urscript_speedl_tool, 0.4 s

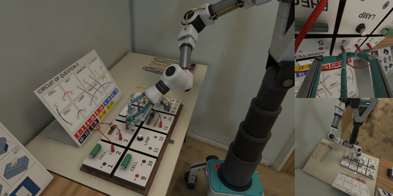R -89 626 663, -71 67 -22, -39 -63 -67, 12, tips 0 -2 198, 12 7 196, 18 -10 178. Base. Camera 711, 0 60 80, 100 0 0

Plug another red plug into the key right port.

speedl(in_tool([0.009, -0.013, 0.015, 0.00, 0.00, 0.00]), a=5)
rq_move(255)
set_thumb([0.000, -0.001, -0.003])
set_index([0.000, 0.000, 0.000])
set_middle([0.000, 0.000, 0.000])
set_base([0.000, 0.000, 0.000])
